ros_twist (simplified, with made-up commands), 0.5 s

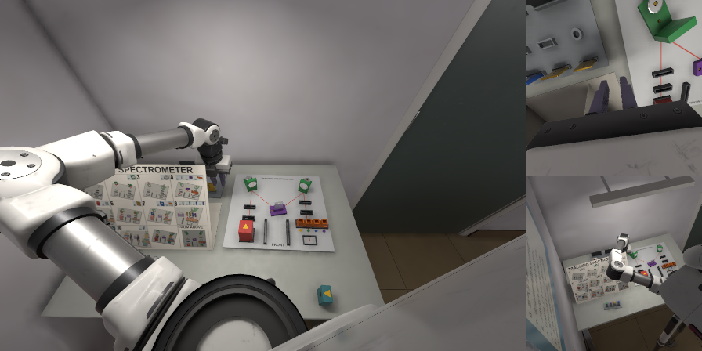R 729 -26 113, -1 0 -100, -43 -90 0, 21. Base. Head -20 48. Camera 244 -27 655, 63 -23 -74, -34 -94 0

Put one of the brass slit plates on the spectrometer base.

twist: {linear: {x: 0.069, y: 0.097, z: 0.000}, angular: {x: 0.01, y: -0.01, z: 1.57}}
gripper: {position: 0.021}
cmd_vel: {linear: {x: 0.000, y: 0.000}, angular: {z: 0.000}}
head: {pan: 0.00, tilt: 0.00}
